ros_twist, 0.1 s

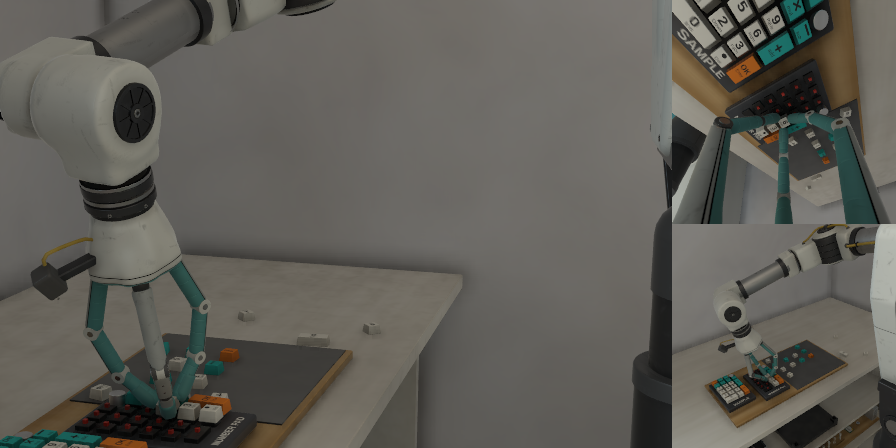R 477 10 49, -4 -32 -95, 46 -85 27, 15, tips 0 -14 199, 11 7 199, -13 7 199. Base. Camera 138 891 399, 20 -96 -20, -98 -20 1

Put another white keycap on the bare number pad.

twist: {linear: {x: 0.000, y: 0.000, z: 0.000}, angular: {x: -0.14, y: 0.03, z: 0.00}}
gripper: {position: 0.000}
thumb: {thumb_x: 0.000, thumb_y: -0.018, thumb_z: 0.007}
index: {index_x: 0.000, index_y: 0.000, index_z: 0.000}
middle: {middle_x: -0.025, middle_y: 0.020, middle_z: 0.010}
cmd_vel: {linear: {x: 0.000, y: 0.000}, angular: {z: 0.00}}
